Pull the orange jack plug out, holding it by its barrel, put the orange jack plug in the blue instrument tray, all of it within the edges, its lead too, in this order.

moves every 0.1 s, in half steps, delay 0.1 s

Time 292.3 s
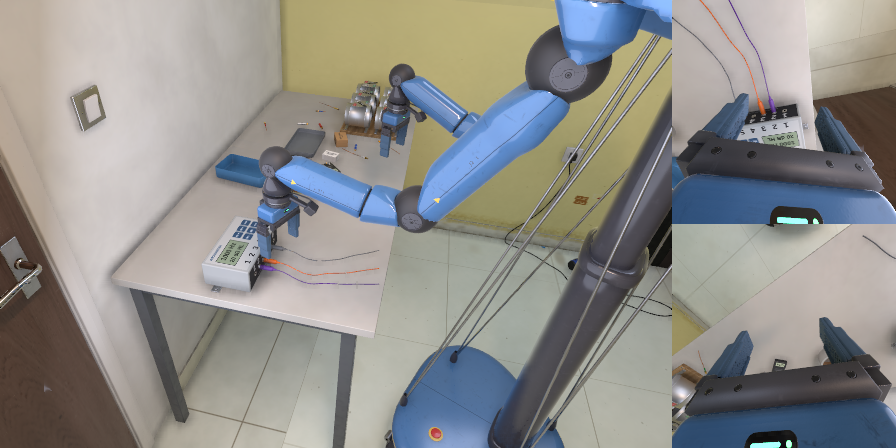C537 R549660568500600500444500417094e614625528 L470674462500600500443500418094e545622434

hold
B500499503
B501495509
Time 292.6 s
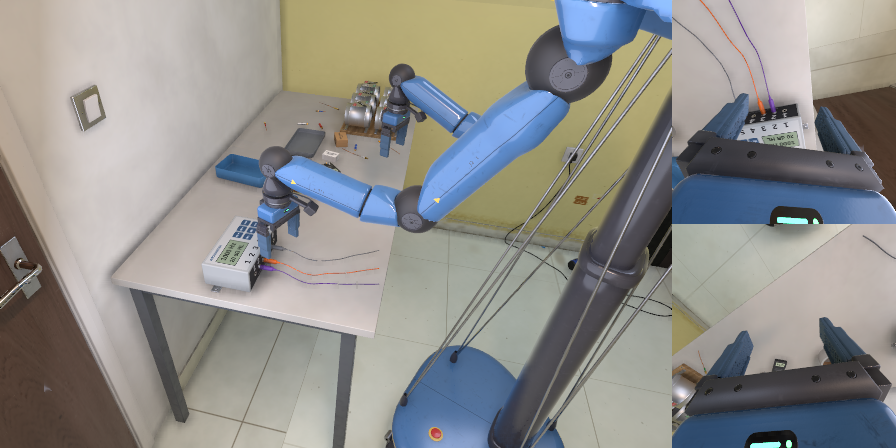C537 R549660568500600500444500417094e614625528 L470674462500600500443500418094e545622434

B503489518
B504484527
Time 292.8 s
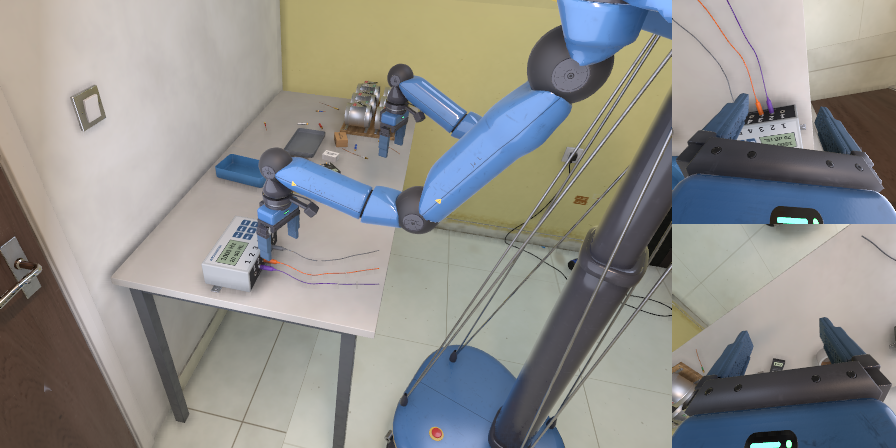C537 R547660568500600500445500416094e613625528 L470674460500600500445500417094e545622434

B505479536
B506475545
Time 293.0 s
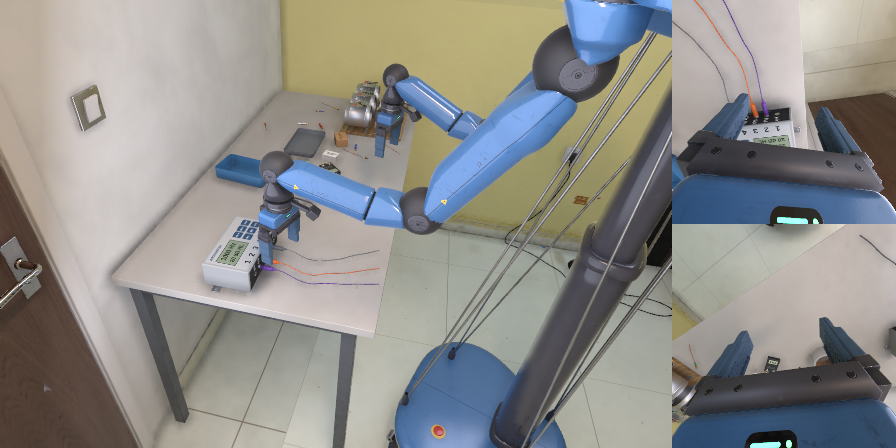C537 R543660567500600500449500414094e611625531 L472674456500600500449500414094e547622433

B508471552
B509467558
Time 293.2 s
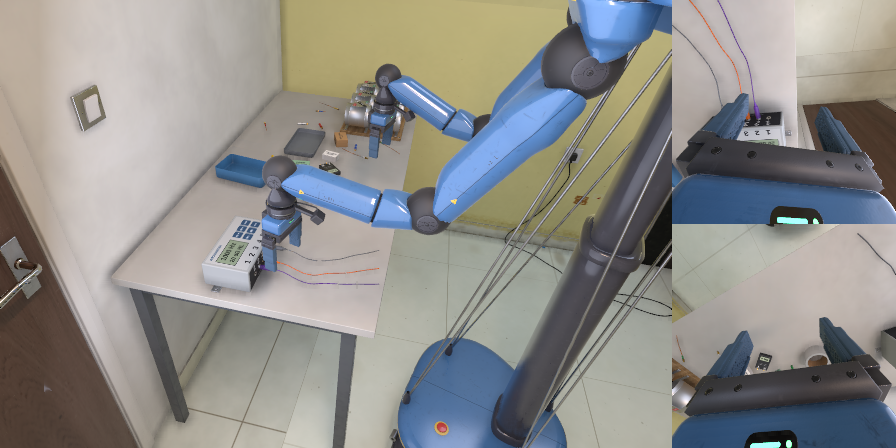C537 R537660566500600500456500410094e608625534 L474674450500600500456500410094e551622433

B510463565
B512461571
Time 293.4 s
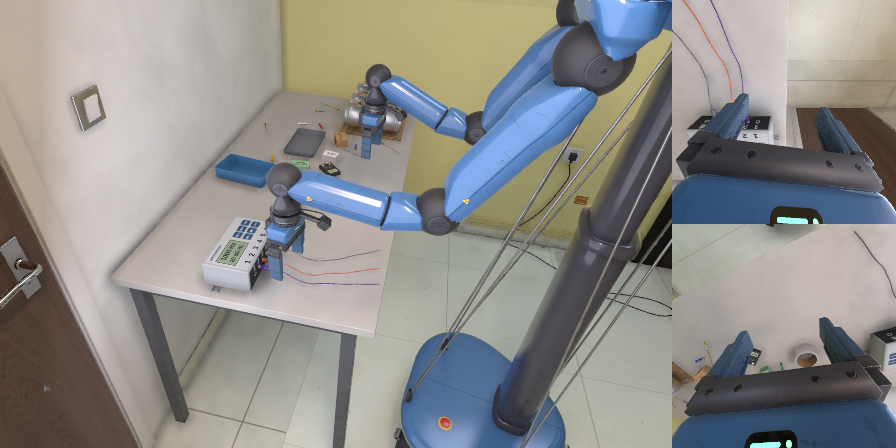C537 R530660564500600500464500407094e603625539 L477674442500600500464500407094e555622433

B513459574
B513457577
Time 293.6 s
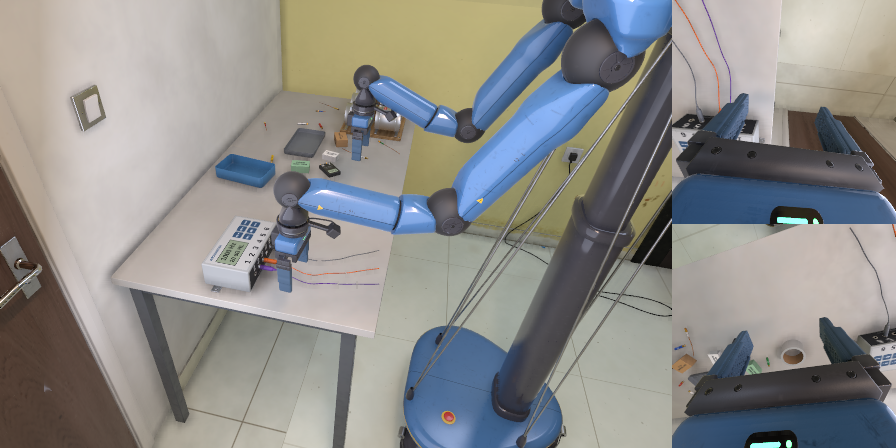C537 R521660561500600500475500403094e597625544 L482674434500600500475500403094e560622433

B512456579
R500500500 L500500500 B513456580
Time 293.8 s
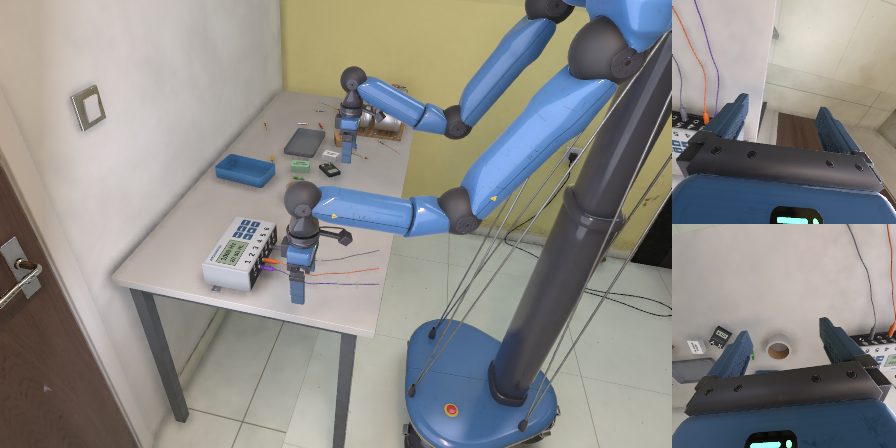C537 R511660556500600500487500401094e589625548 L489674426500600500486500401094e566622434

B513456579
B513456578
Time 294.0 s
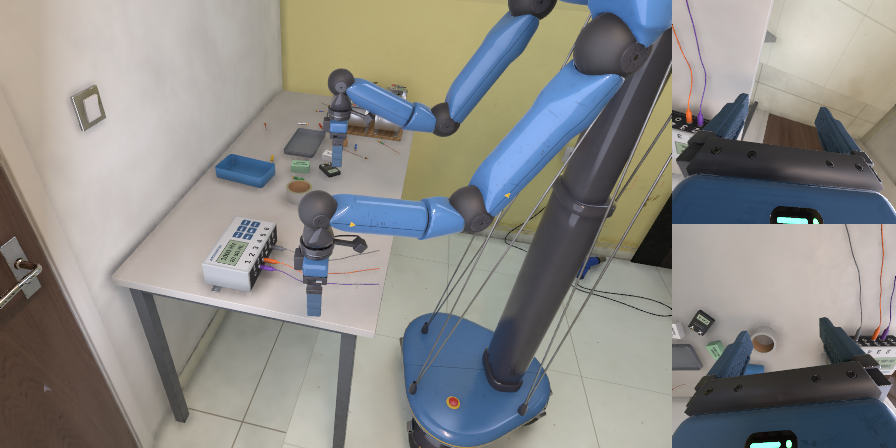C537 R503660550500600500499500400094e581625552 L497674418500600500499500400094e572622435

B513457576
B512459573
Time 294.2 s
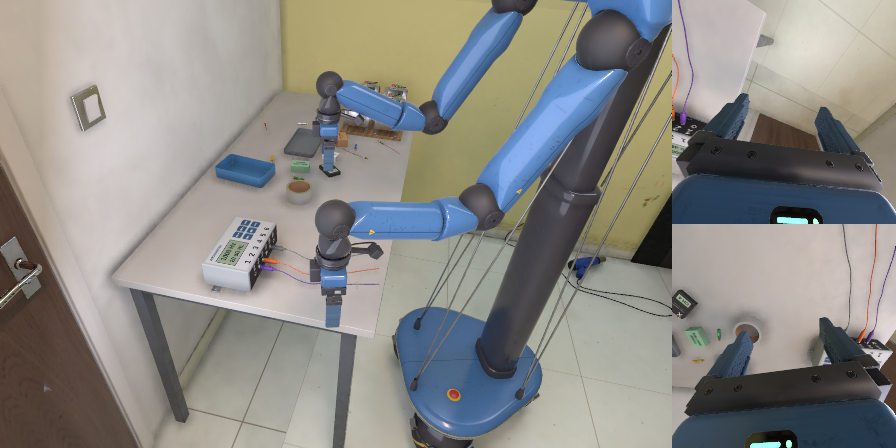C537 R495660543500600500511500401094e573625555 L505674411500600500511500401094e578622438

B511463568
B510466562
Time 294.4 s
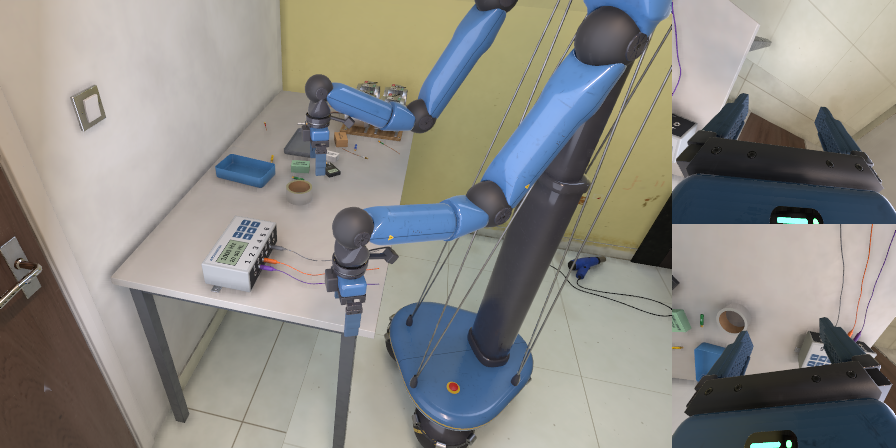C537 R489660536500600500522500402094e564625556 L513674406500600500522500402094e583622441

B508469556
B507472549
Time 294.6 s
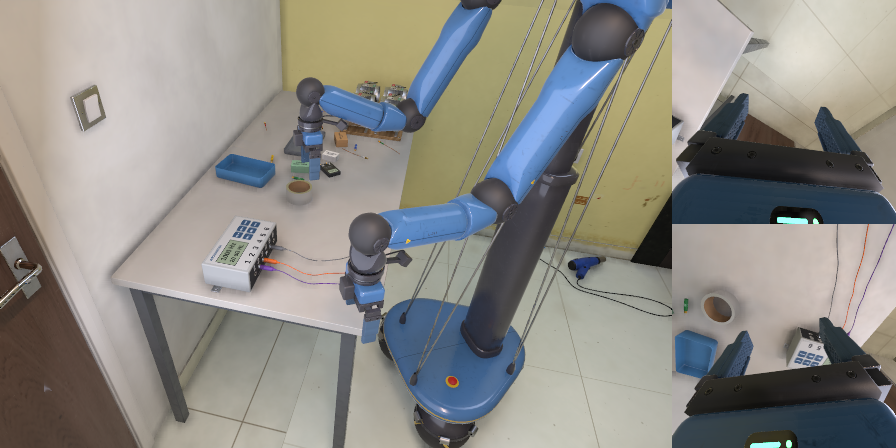C537 R484660530500600500531500405094e557625556 L520674402500600500531500405094e587622443

B506477541
B505481533
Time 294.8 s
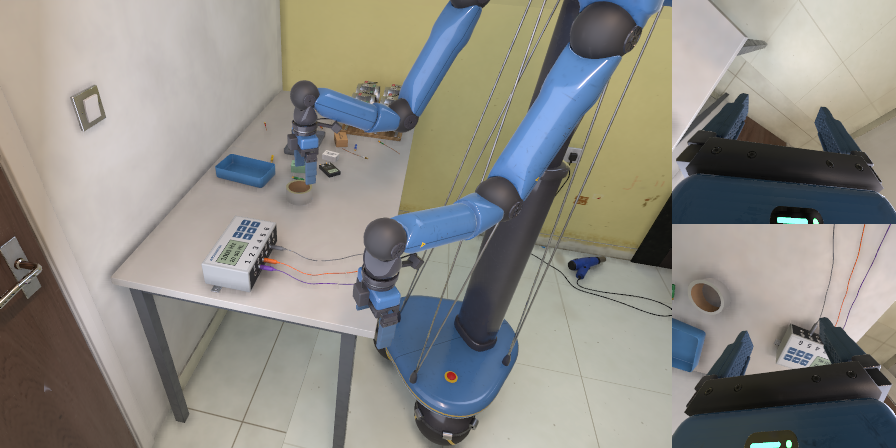C537 R481660524500600500538500407094e551625556 L526674400500600500537500407094e590622446

B503486524
B502491515
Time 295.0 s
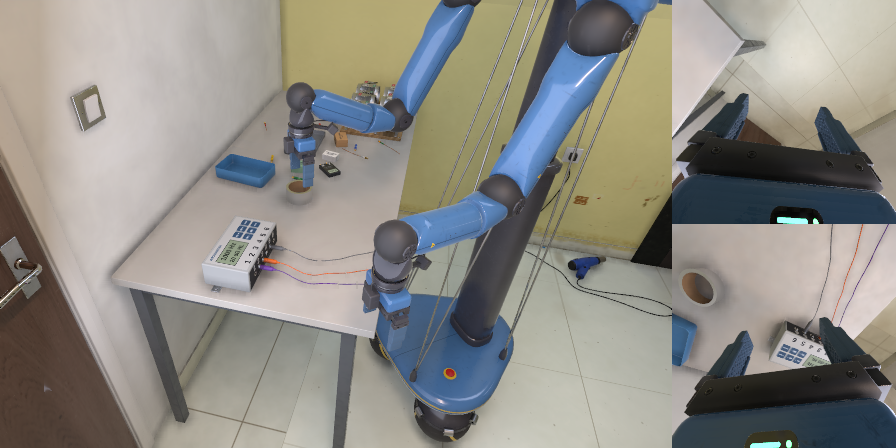C537 R479660521500600500542500409094e548625556 L530674399500600500542500409094e592622448

hold
hold
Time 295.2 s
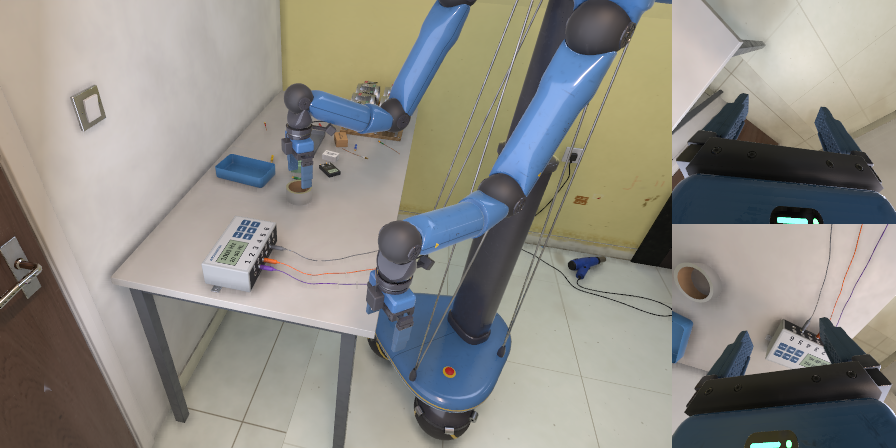C537 R478660520500600500544500410094e546625556 L531674399500600500543500410094e593622449

hold
hold
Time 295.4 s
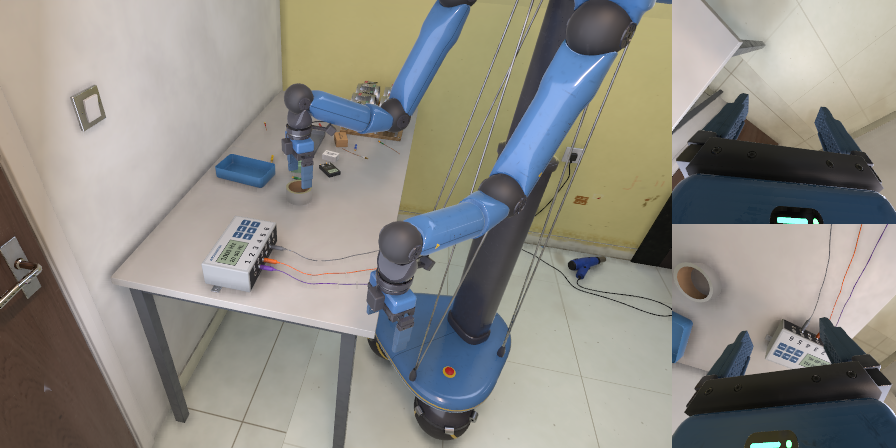C537 R478660520500600500544500410094e545625556 L531674398500600500543500410094e593622449

hold
hold
